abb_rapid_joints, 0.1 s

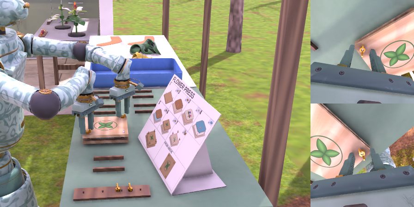R joints 95 44 -88 120 118 -109 -35, 443 -168 62, 0 0 -100, -56 -83 0, 40. L joints 98 -1 -87 58 118 -109 50, 587 -22 66, 1 0 -100, -69 -72 -1, 40. Torso joints 230. Base. Camera 562 -1607 735, 10 93 -37, 100 -10 2
T_ROB_R: MoveAbsJ [95.2,44.3,-88.1,119.9,118.3,-109.3,-35.4], vmax, fine, tool0;
T_ROB_R: g_MoveTo 39.8;
T_ROB_L: MoveAbsJ [97.6,-0.8,-87.1,57.9,118.4,-108.8,49.6], vmax, fine, tool0;
T_ROB_L: g_MoveTo 39.8;
Set_torso [229.7];
Set_base [0.0,0.0,0.0];

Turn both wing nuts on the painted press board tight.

T_ROB_R: MoveAbsJ [95.3,44.2,-88.2,119.7,118.4,-109.3,-35.0], vmax, fine, tool0;
T_ROB_R: g_MoveTo 0.0;
T_ROB_L: MoveAbsJ [97.4,-0.7,-87.1,58.0,118.3,-108.8,49.2], vmax, fine, tool0;
T_ROB_L: g_MoveTo 0.0;
